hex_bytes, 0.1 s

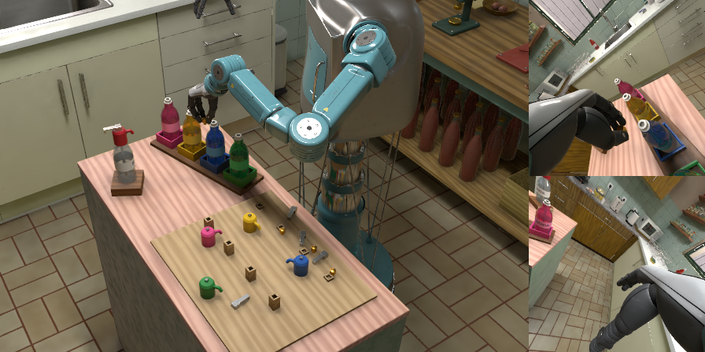R -165 973 2056, 0 100 0, -98 0 -20, 96, tips 15 -12 123, 21 106 124, 4 106 125. L -164 1022 1498, 1 100 0, 82 -1 -58, 8, tips 15 -36 124, 24 -59 125, 6 -59 126. Base. Camera 2098, 0 63 77, 100 0 0

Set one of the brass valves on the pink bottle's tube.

80080080080080080000080080080080080080080080080084E6DA7C88077FB7E1FFF800800800800800800800800800800800800
